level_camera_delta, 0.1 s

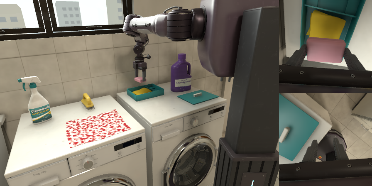R 546 345 1086, -1 100 0, 94 1 -35, 36. L -10 348 1218, -1 100 0, 56 0 -83, 83. Base. Camera 1335, -2 35 93, 100 5 0

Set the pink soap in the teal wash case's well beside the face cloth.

R499499499500500500500 L499499499500500500494 B508481454
